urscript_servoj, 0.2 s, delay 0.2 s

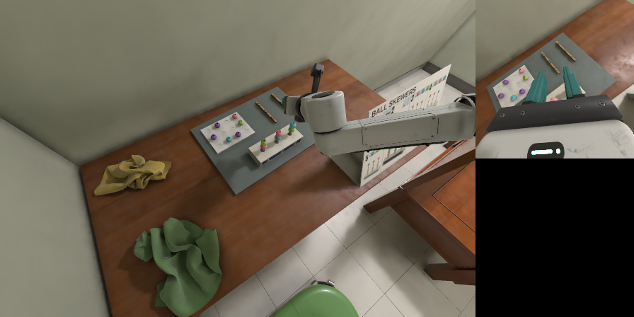R joints 81 81 -130 121 1 -64 -75, 819 -228 221, 70 -34 -63, -43 -90 0, 35. Torso joints 563. Base. Head -30 60. Camera 500 161 667, 43 -25 -87, -50 -87 0
servoj([1.4074, 1.4126, -2.2634, 2.1123, 0.0146, -1.1103, -1.3048])
rq_move(161)
set_torso([0.563])
set_base([0.000, 0.000, 0.0000])
set_head([-0.5252, 1.0470])

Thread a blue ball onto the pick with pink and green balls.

servoj([1.1607, 1.3740, -2.1672, 2.1054, 0.1399, -1.3165, -1.2766])
set_base([0.000, 0.000, -0.0003])
